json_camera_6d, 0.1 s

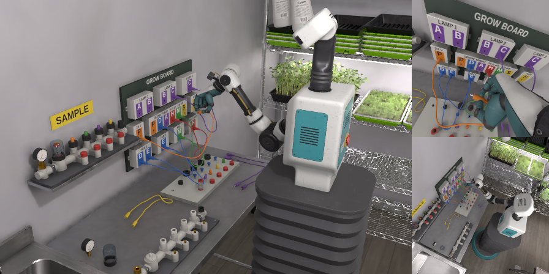R -21 -99 1880, -20 97 15, -73 -25 63, 0, tips 17 35 106, 19 55 108, 7 45 63, -10 43 56, -22 42 51. Base. Camera 975, 0 -92 -40
{"arm": {"position": [-0.021, -0.099, 1.880], "rotation": [-0.649, -0.016, -0.760, -0.734, -0.247, 0.632], "gripper": 0.000, "thumb": [0.017, 0.035, 0.106], "index": [0.019, 0.055, 0.108], "middle": [0.007, 0.045, 0.063], "ring": [-0.010, 0.043, 0.056], "little": [-0.022, 0.042, 0.051]}, "base": [0.000, 0.000, 0.000]}

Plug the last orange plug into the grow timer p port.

{"arm": {"position": [-0.041, -0.094, 1.884], "rotation": [-0.783, -0.146, -0.604, -0.543, -0.313, 0.779], "gripper": 0.000, "thumb": [0.021, 0.058, 0.091], "index": [0.024, 0.033, 0.090], "middle": [0.007, 0.045, 0.063], "ring": [-0.010, 0.043, 0.056], "little": [-0.021, 0.042, 0.051]}, "base": [0.000, 0.000, 0.000]}
